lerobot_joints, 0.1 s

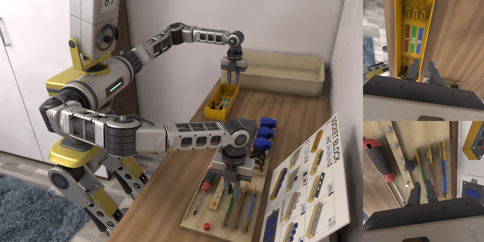R joints 98 23 -108 62 -76 81 -52, 570 -168 58, 0 0 -100, 100 -3 0, 16. L joints 123 69 -124 82 -78 90 -85, 444 465 124, 0 -1 -100, 100 -7 0, 24. Torso joints 320. Base. Camera 675 -836 707, -31 80 -51, 94 34 -4
{"right_j1.pos": 98.4, "right_j2.pos": 23.2, "right_j3.pos": -108.2, "right_j4.pos": 61.9, "right_j5.pos": -76.0, "right_j6.pos": 80.6, "right_j7.pos": -52.0, "right_grip.pos": 15, "left_j1.pos": 123.3, "left_j2.pos": 69.1, "left_j3.pos": -123.6, "left_j4.pos": 82.1, "left_j5.pos": -78.1, "left_j6.pos": 89.7, "left_j7.pos": -84.5, "left_grip.pos": 22, "t1.pos": 319.5, "forward.pos": 0.0, "left.pos": 0.0, "turn_left.pos": 0.0}

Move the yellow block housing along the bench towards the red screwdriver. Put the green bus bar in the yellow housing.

{"right_j1.pos": 98.4, "right_j2.pos": 23.1, "right_j3.pos": -108.2, "right_j4.pos": 61.9, "right_j5.pos": -76.0, "right_j6.pos": 80.6, "right_j7.pos": -52.1, "right_grip.pos": 15, "left_j1.pos": 119.4, "left_j2.pos": 70.0, "left_j3.pos": -124.3, "left_j4.pos": 82.3, "left_j5.pos": -79.7, "left_j6.pos": 85.1, "left_j7.pos": -83.0, "left_grip.pos": 22, "t1.pos": 319.6, "forward.pos": -0.1, "left.pos": 0.0, "turn_left.pos": 0.0}
